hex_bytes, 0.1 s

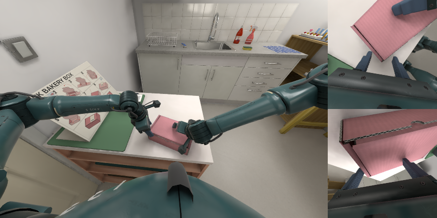R 108 460 330, -4 80 60, -94 -23 24, 110. L -68 444 326, 25 96 15, 22 9 -97, 58. Base. Head 6 43. Camera 534, 0 69 73, 100 0 0

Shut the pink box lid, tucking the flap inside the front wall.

8067F181E800800800012800800800800800800786800800800800800
